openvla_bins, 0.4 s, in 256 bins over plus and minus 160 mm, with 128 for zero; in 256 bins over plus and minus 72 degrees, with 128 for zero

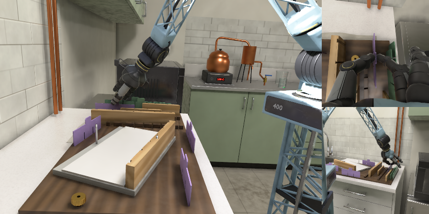R -195 -32 1015, -63 71 32, 6 -36 93, 1, tips 0 -12 175, 30 101 174, 0 12 178, -30 96 176. Camera 331, 6 -96 -26

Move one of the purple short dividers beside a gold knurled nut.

128 128 128 128 128 128 28 128 121 129 128 140 120 128 134 128 128 144 119
